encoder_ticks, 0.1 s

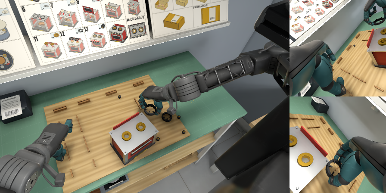R joints 72 49 -95 129 33 -66 69, 437 -80 163, 3 1 -100, 92 39 3, 46, tips 15 10 125, 24 71 125, 6 72 126, -10 41 61. L joints 27 90 -48 133 66 -23 12, 436 247 212, 20 -17 -96, -74 62 -27, 32, tips 15 -14 108, 15 -79 109, 6 -43 74, -10 -40 66. Torso joints 540. Base. Camera 113 222 798, 48 -39 -79, -55 -83 9
2867,2611,964,3517,2422,1302,2833,46,15,10,125,24,71,125,6,72,126,-10,41,61,2357,3073,1499,3559,2797,1791,2182,32,15,-14,108,15,-79,109,6,-43,74,-10,-40,66,540,0,0,2048

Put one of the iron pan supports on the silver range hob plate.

2891,2557,977,3515,2483,1321,2753,32,15,16,124,24,69,125,6,69,125,-10,41,61,2357,3074,1499,3559,2798,1791,2182,33,15,-14,109,15,-80,109,6,-44,74,-10,-40,66,540,0,0,2048
